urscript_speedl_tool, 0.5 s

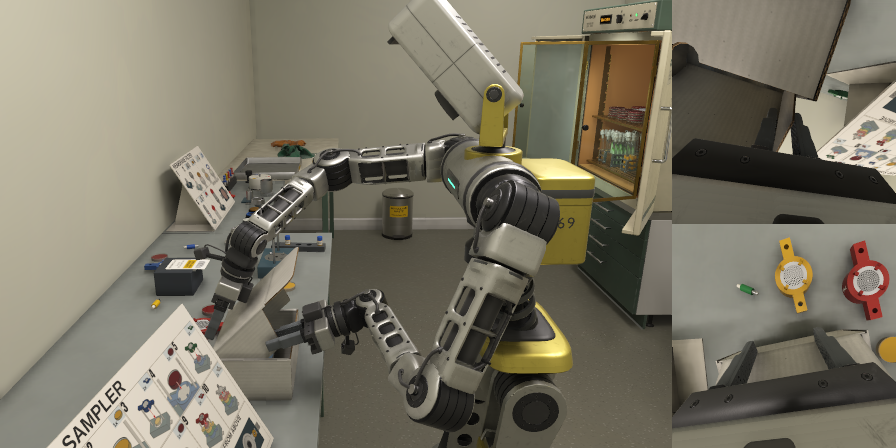R -267 571 1107, -41 91 0, 1 0 100, 80. L -131 559 1009, -95 31 -3, 6 8 -99, 21. Base. Camera 687, 0 30 95, 100 1 0

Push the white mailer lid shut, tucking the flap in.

speedl(in_tool([-0.012, -0.001, 0.034, 0.00, 0.00, 0.00]), a=5) # right
rq_move(70) # right
speedl(in_tool([-0.012, 0.022, -0.079, 0.15, 0.05, 0.24]), a=5) # left
rq_move(176) # left
set_base([0.000, 0.000, 0.000])
